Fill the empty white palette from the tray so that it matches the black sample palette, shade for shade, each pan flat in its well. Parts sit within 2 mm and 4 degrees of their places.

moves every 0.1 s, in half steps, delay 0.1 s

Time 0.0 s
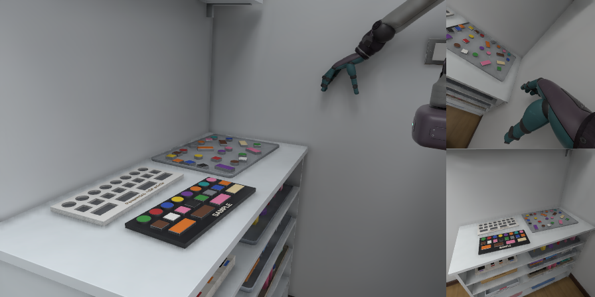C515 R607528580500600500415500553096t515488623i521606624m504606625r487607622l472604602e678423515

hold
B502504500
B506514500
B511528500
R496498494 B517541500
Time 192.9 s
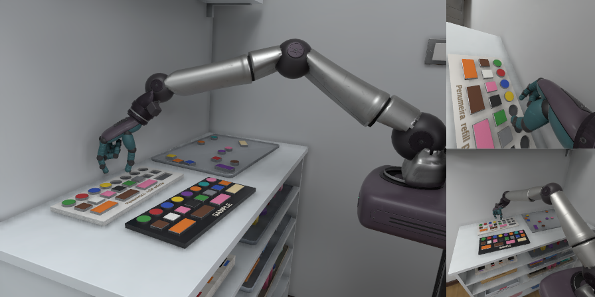C515 R437575478500600500404500473024t514520625i515574625m507544572r490541563l478540557e548498490

R585490605500524500500m500500502r500500502
R585496605500524500500r500500502
R585498605500524500500l501500501
R585498605500524498500r500499501
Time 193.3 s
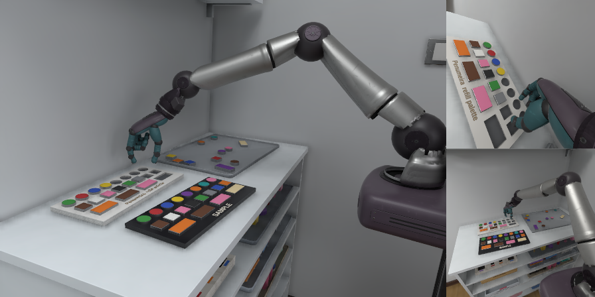C515 R451574496499600500401499486024t514520625i515574626m507544574r490541565l478539559e560488497

R585498607500524498500
R585498607500524498500
R585498607500524500500
R585498605500524500500
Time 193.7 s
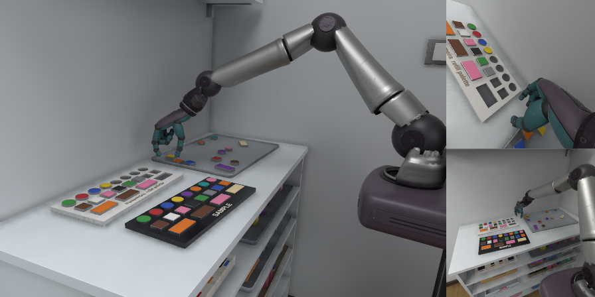C515 R465574514500600500400500501024t514520625i515574626m507544574r490540566l479539559e570483502

R585500605500524500500
R585498605500522500500
R585500605500522500500
R585498605500524500500
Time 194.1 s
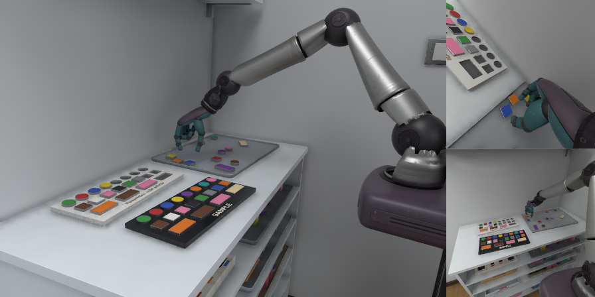C515 R479574532499600500401499514024t514520625i515574626m507544574r490540566l479539559e580479506

R585502603500524500500
R585506605502524500500
R580514600500524500500
R574522592500524498500
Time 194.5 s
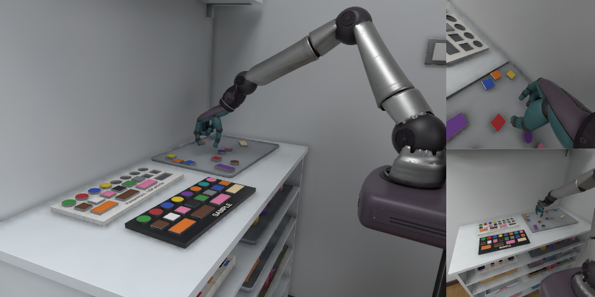C515 R493575550499600500404499528024t514520625i515574626m507544574r490540566l479539559e588478510

R560526575500522498500
R545526557500518500500
R529520536500512500500
hold
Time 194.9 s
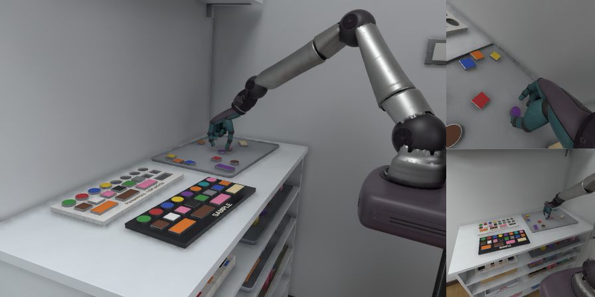C515 R502580560500600499408500539024t514520625i515574626m507544574r490540566l479539559e591480513

R506502505
R504498500502500500500
hold
hold
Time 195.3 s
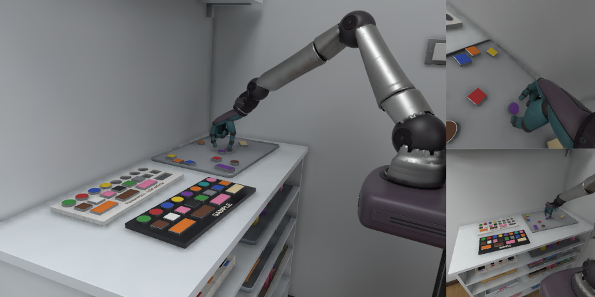C515 R502580561500600500408500540024t514520625i515574626m507544574r490540566l479539559e591480513

R500510498
R500522498
R500526498
R500522498t500507500i500494500
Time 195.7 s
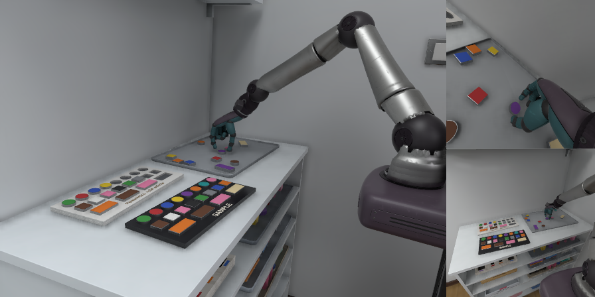C515 R502583561500600500408500540024t514520625i515574626m507544574r490540566l479539559e590481514

R502514498
Rt500507500i500494500
R502502500t500507500i500494500
Rt500507499i500494500
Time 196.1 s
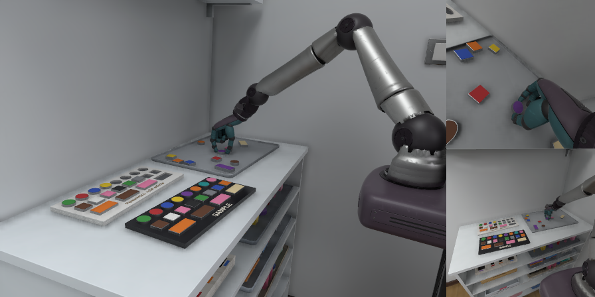C515 R502584561500600500408500539015t515526625i515568626m507544574r490540566l479539559e590482514

Rt500505498i500496499
Rt501509497i501493497m500500498r500501499l500500499
Rt502513496i502489496m500500497r500500497l500500497
Ri502488497m500500497
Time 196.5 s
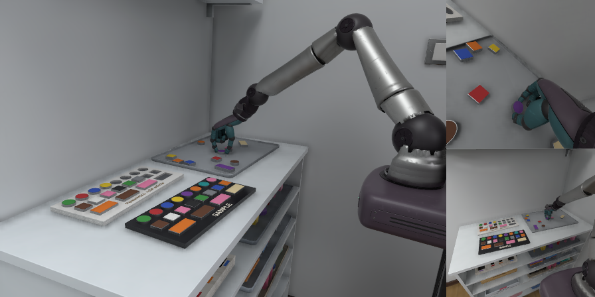C515 R502585561500600500408500539013t515527624i515567625m507544572r490540565l479540558e590482514

Rm500500497r500500497
Rt501512497m500500497r500500497l501501498
R502490498m500500497r500500497l501501498
R502472498
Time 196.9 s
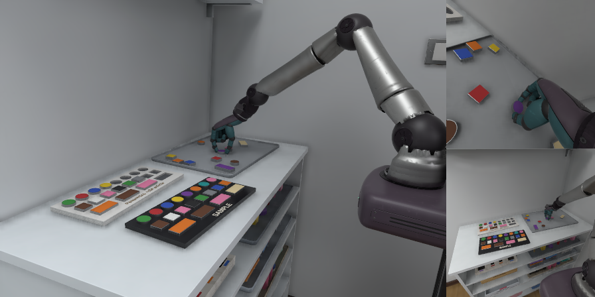C515 R502585561500600500408500539013t515527624i515567625m507544569r490540561l479540555e590482514

R493456489500496500500m500500497r500500497l500500498
R478450472500492500500
R457456445500484500500m500500497r500501497l500500498
R437466421500478500500
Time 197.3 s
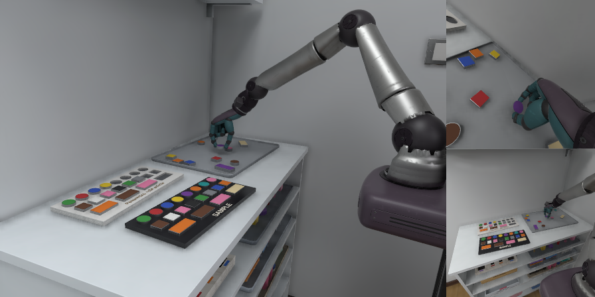C515 R499577557500600500407500536013t515527624i515567625m507544566r490540558l479540553e590479511

R424476402500474500500m500501498l500501498
R417484394500474500500m500501498r499501499
R415490393500474500500
R415494393500474500500
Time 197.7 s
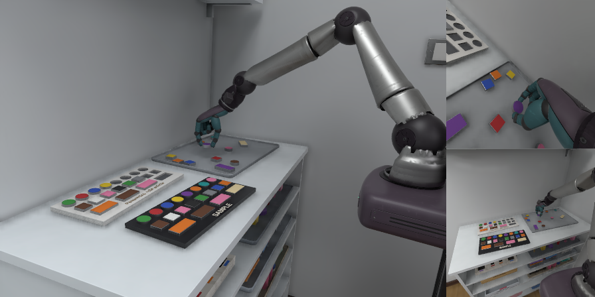C515 R485574541500600500402500521014t515527624i515567625m507545563r490541556l478541551e584479507

R417496394500474500500r500502499
R417498394500474502500
R417498394498474502500
R415498393498474502500
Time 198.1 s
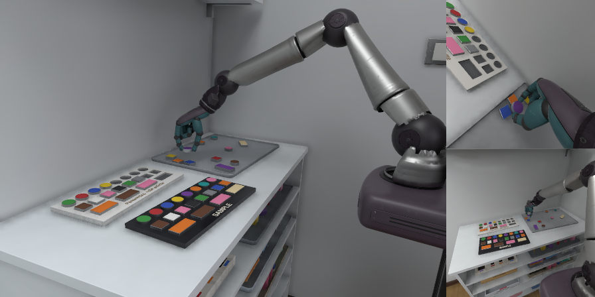C515 R471574523500600500400500506014t515527624i515567625m507545563r490543556l478541551e575481504

R417498392500474500500
R417498394500474500500
R417498394500474500500
R417498394500474502500
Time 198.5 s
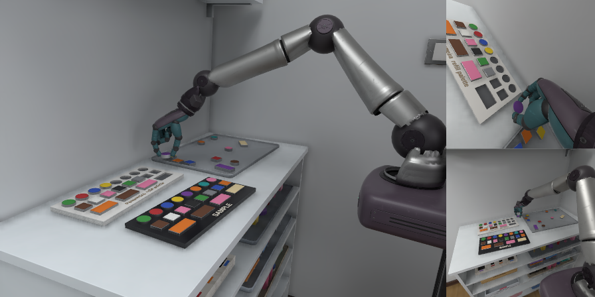C515 R456574505501600500400500491014t515527624i515567625m507545563r490543556l478541551e564487500

R417500394500474502500e432552474
R417504394500474502500e429560472
R422512400500474502500
R428520410500474502500
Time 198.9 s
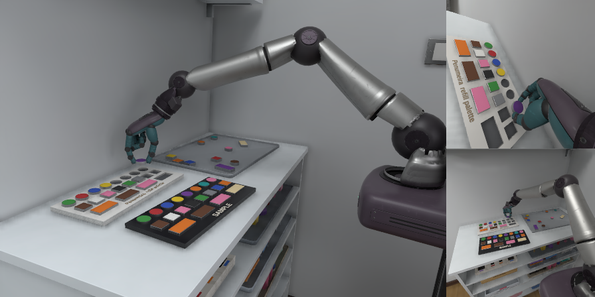C515 R442575487500600500403500475014t515527624i515567625m507545563r490543556l478541551e552496495

R442522425500476500500
R455522443500482500500
R473516464500488500500
hold
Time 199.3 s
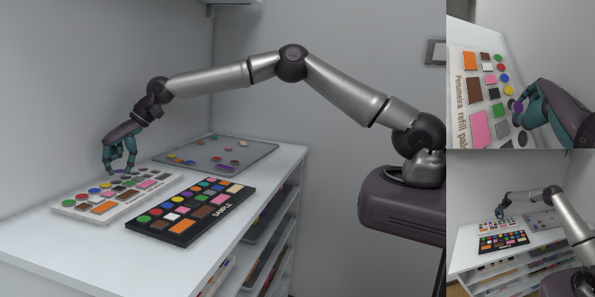C515 R433579476500600500407501464014t515527624i515567625m507545563r490543556l478541551e543506490

hold
R502496500498500502500
hold
hold
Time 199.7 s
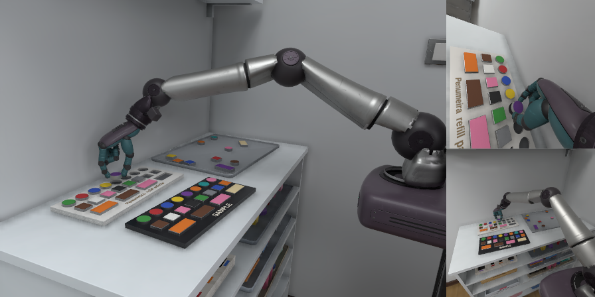C515 R432579475500600500407500463014t515527624i515567625m507545563r490543556l478541551e543507489

R502506502
R502512504
R504516504
R504514502t500509498i501491498
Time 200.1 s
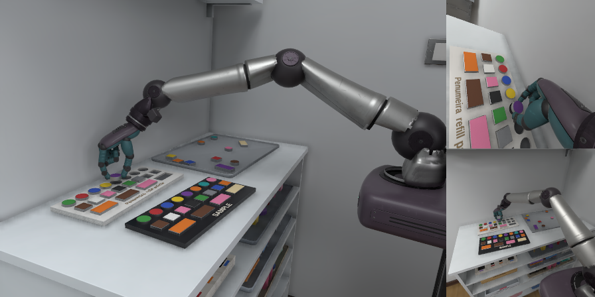C515 R432581476500600500407500463014t515527624i515567625m507545563r490543556l478541551e543508490

R504510500t500503499i500497499
Rt500499500i500501500
Rt500497500i500503500
R502500502t500496500i500504500
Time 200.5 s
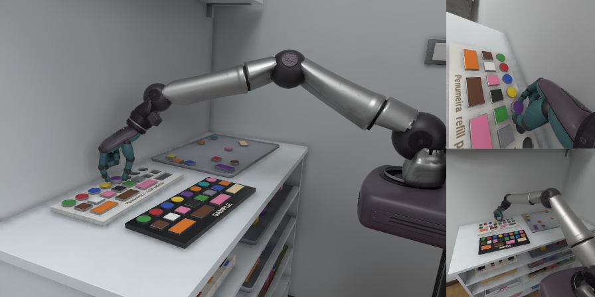C515 R432582476500600500407500463016t515526624i515569625m507545563r490543556l478541551e543508490

hold
hold
Rt500498500
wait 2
Rt500498500
Ri501501500
hold
R502490500t501499501
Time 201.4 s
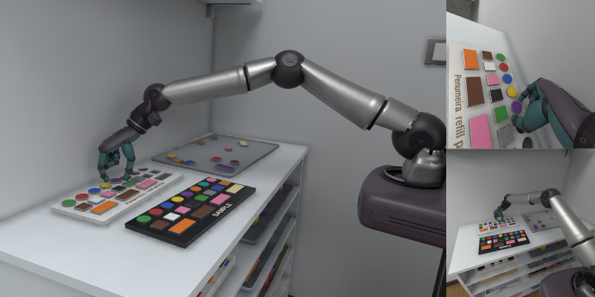C515 R432582476500600500407500463021t515522624i516571625m507545563r490543556l478541551e543508490

R504474500i500501501
R507462509500506500500t500497501i499503501m500499505r500498504l500500503
R516458529500516500500t500499500i499502500m500499506r500499504l500499503
R527466556500528500500m500500506r500498507l501498506
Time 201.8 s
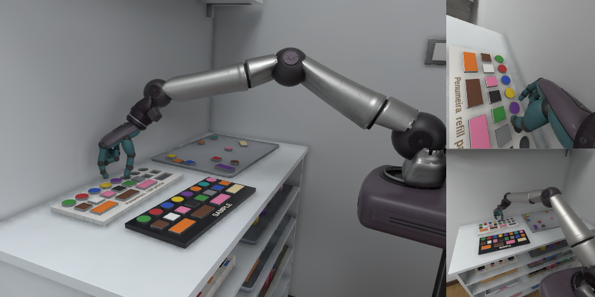C515 R433578477500600500406500466024t515520625i515574626m507544567r490542559l478541553e544505490

R537474581500538500500m499500506l500499503
R544480599500544500500m499500505r500500504l500500503
R549486606500546500500r500500502l500500502
R549490608500546500500m500500502r500500502
